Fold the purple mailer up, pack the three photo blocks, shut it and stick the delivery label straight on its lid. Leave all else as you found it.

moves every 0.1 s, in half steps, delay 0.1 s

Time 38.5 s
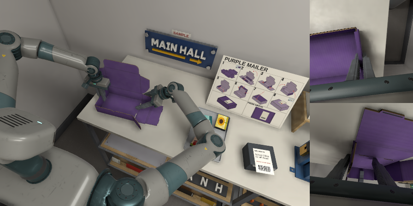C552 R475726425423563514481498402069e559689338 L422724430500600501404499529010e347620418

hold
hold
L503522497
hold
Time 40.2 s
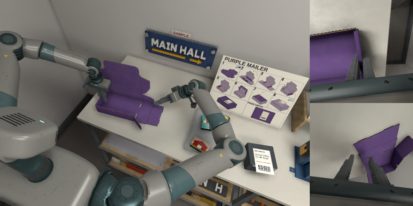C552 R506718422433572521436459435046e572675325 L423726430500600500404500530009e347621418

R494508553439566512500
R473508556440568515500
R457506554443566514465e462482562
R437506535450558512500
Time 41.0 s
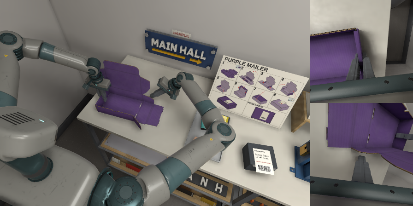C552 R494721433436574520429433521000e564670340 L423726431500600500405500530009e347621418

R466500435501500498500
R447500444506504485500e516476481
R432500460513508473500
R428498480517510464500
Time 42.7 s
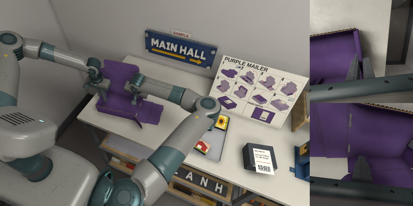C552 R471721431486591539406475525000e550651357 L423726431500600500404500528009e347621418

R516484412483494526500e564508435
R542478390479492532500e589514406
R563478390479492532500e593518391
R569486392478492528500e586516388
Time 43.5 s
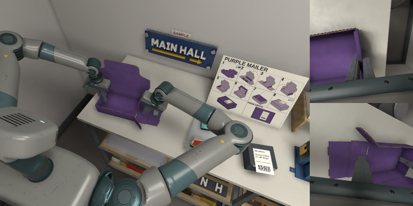C552 R485717400461590519414457526000e573654328 L423726430500600500404500530009e347621418

R503510374481494505500
R461512392e510506476
R423512422492498503500e489506522
R410510482e472504564
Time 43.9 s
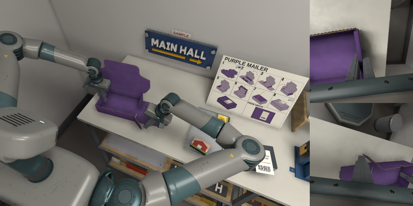C552 R486719378457590509415456528000e578656316 L423726430500600500404500530009e347621418

R428508534
R479504565505500498500
R527502569510502496500
R550498574512504496500
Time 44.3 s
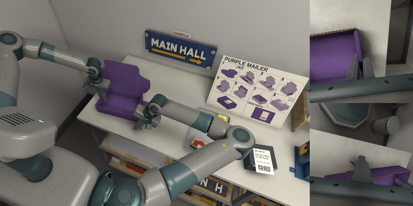C552 R474721380457590508414456528000e573657327 L423726430500600500405500530009e347621418

R545498582507502498500
R515498588501500496500
R485498587498500493500e455486577
R455498570499500487500e443482589
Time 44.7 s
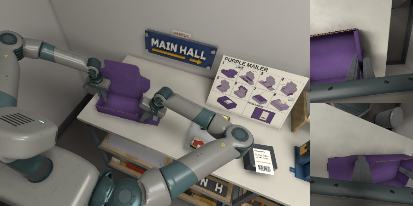C552 R481721395458590512414456527000e572657330 L423726430500600500404500529009e347621418

R438496553498502484500e435478593
R431498527498502484500e434476584
R432498508498502484500e436474574
R439498486498500484500e447478558
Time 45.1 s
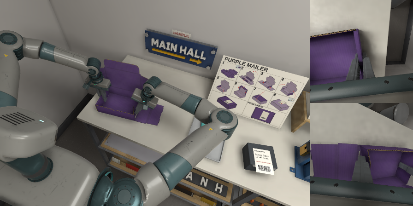C552 R472721406466594510411465528000e561653346 L423726431500600500404500529009e347621418

R448498473497500486500
R465498475497500490500
R483498483
hold
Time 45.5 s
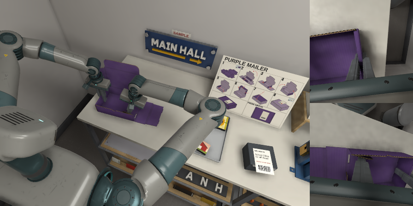C552 R462721403475596508408473529000e553649355 L422726431500600500405500530009e347620418

hold
R499498497
hold
hold
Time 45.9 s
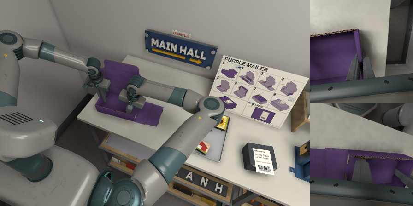C552 R462721402475597508408474529000e552649355 L423726430500600500405500530009e347620418

hold
R517464507503500510500
R537434515506502517500
R569430515509502525500
R590452508508502529500
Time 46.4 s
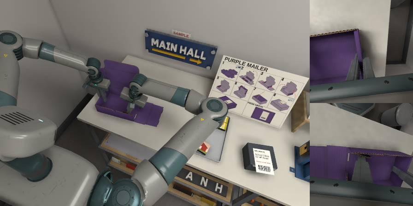C552 R464716404471595510409469529000e556648351 L423726430500600500405500530009e347620418

R603474502508500529500
R608484500508500529500
R607492497509500527500e561540395
R607496495509500527500e551538400
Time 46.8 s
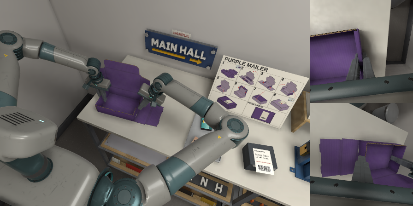C552 R482709405454588514417452527000e570654333 L423726430500600500404500530009e347620418

R604506487509500525500e543534403
R603518485508500523500
R600530482508500523500 L498500499498500495500
R590542484506500522500 L498498499496500488500
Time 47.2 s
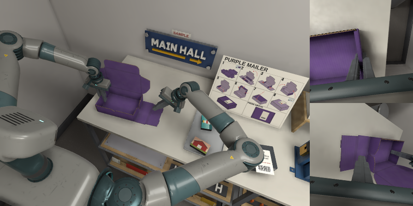C552 R501710403441578519426438524000e579660314 L423726430500600500404500530009e347621418

R561568488504500517500 L496498499495500485500
R528584494 L496498499495500485500
R505566498 L496498500496500490500
hold
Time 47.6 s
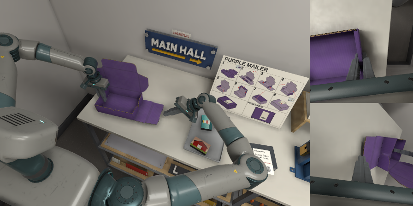C552 R514721401432570521433429522000e581669304 L423726430507600498405508530009e341623418

R498506499501502498500
L499500497
hold
hold
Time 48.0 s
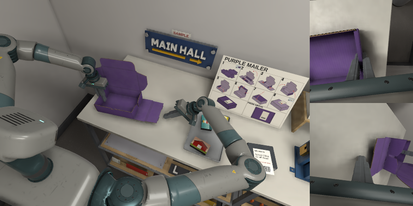C552 R514726401432570522433429522000e581670304 L422726431509600497405510529009e340624417

hold
hold
L497500497
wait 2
R465500508
R438502516e487502542
R432502518 L499500497500500504500
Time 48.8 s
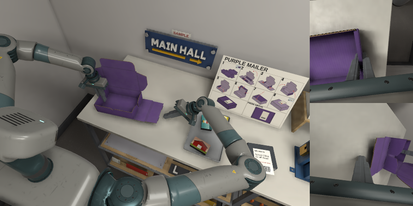C552 R513726401433571522433429522000e581671304 L422726430509600497405510530009e339624417

R454498514 L499500497503500510500
R469484507 L499500497505500515500
R476468506 L501500496505500515500
R474454507 L501500496503500510500
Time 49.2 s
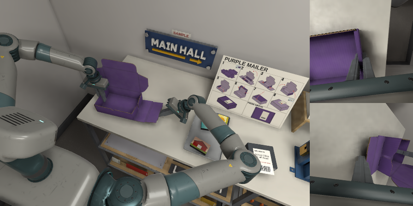C552 R503726404433571522433429522000e579670310 L422726430504600499405504530009e343622418

R471448508 L501500498
R464444509
R459442512
R452444513
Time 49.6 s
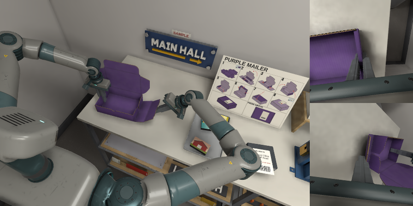C552 R499717406433571522433429522000e578667313 L422726430500600500404500530009e347621418

R445450515500500500510
R440460515500500500507e482482546
R440468517500500500522e482480545
R445482515
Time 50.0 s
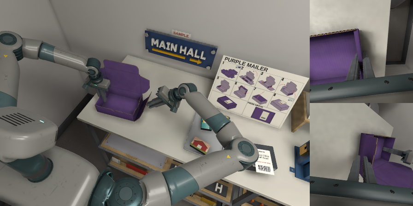C552 R490708409433571522433429522005e576664320 L422726430500600500404500530009e347621418

R449496514502500501536
R454512512
R457522511
R471520508
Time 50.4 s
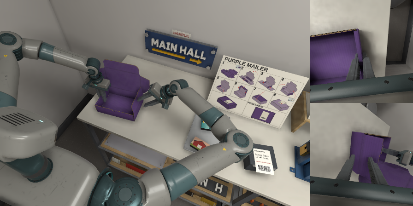C552 R480707412433571522433429522041e573662326 L422726430500600500405500530009e347621418

hold
hold
hold
R491508501494500487500
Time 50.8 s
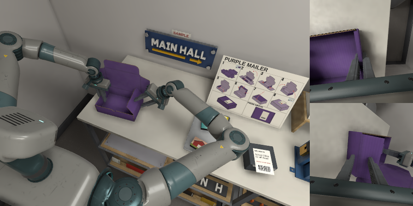C552 R477709413432570522433429521042e572664329 L422726430500600500405500530009e347621418

R482514502491500475500
R480520503486500460500
R484524502484498448500
R491524501482498441500e431418593
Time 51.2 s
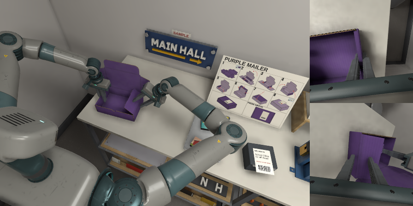C552 R475711413441579519425438525042e568659335 L422726430500600500405500530009e347621418

R496524499482500441500
R501522498482500441500
R503522497484500444494
R503526497486500449500
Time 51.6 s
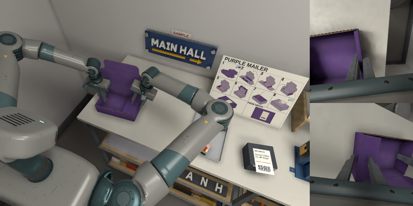C552 R473715414472596509409471529042e556645351 L422726430500600500405500530009e347621418

R503530497487500458496
R501538498491500473500
R499540497
R501532498
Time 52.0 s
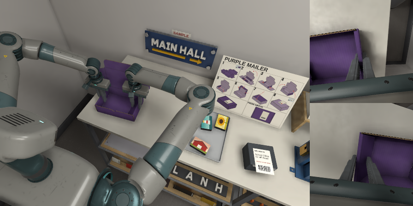C552 R473720414498600501405498530032e542640362 L422726430500600500405500530009e347621418

R506520496
R510506496501500498497
R513496494501500498489
R511490494
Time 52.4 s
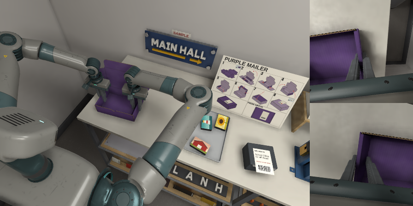C552 R474724414499600500405499530030e542642363 L422726430500600500405500530009e346621418

R509490495498500499490
R506490496498502499490
R503494497499502497490
R503496499499500497491
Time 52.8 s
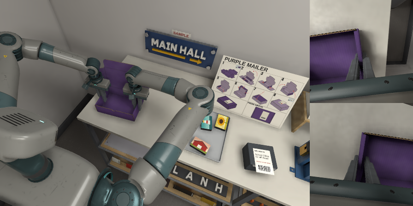C552 R475723413499600500405499530019e543642362 L423726430501600500405501530009e346622418

R503496499499500497492
R501498498499500497492
hold
hold
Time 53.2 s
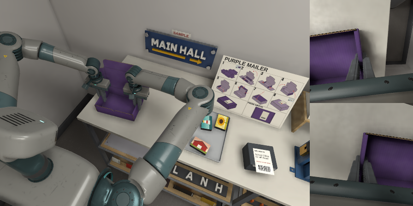C552 R476723413500600500405500530009e543641362 L422726430500600500405500530009e346621418

hold
R498504499502500501497
R498512499
R499518497e496508505
R498522499
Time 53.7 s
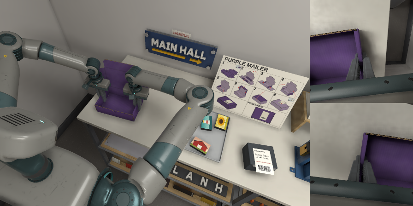C552 R476724413500600500405500530009e542642363 L422726430500600500405500530009e346621418

R498528499
R499532497
R499530497
R499530497499502502500
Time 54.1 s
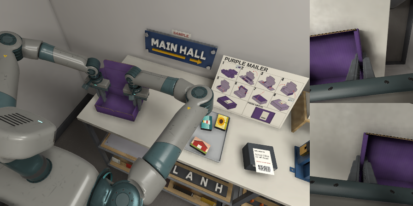C552 R476724413501600501405500530010e542641363 L422726430500600500404500530009e347621418

hold
hold
hold
R499510497499500502504
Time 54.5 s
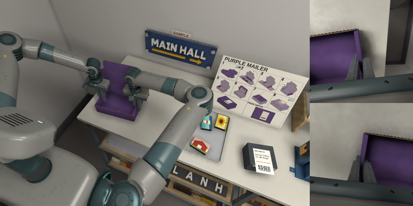C552 R476725413501600501405500530009e542642363 L422726430500600500405500530009e347621418

R499498497499500502515 L503498499500500500515
R497490497 L503492499
R499474497 L501482496
R500452496 L500454496
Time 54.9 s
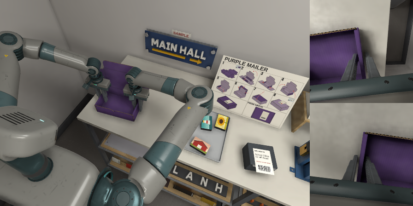C552 R475725413500600500405500530024e542642363 L422726431500600500405500530024e347621418

R500434496 L500430496
R499420497 L499416497e490460483
R506418496498496499540 L494412498e487456480
R539422490500474500540 L474402496498500495500e451462472
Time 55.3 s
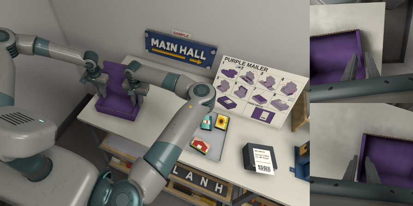C552 R475713413500600501405500530024e543637362 L422714430500600500404500530024e345616416

R578432482500448500540 L445396493496500490500e412472463
R612454471500430500540 L411406491495500485500e373488452
R627476467498422499540 L389422488495500485500e357506443
R636496466498422499500 L373434488495500485500e354524435
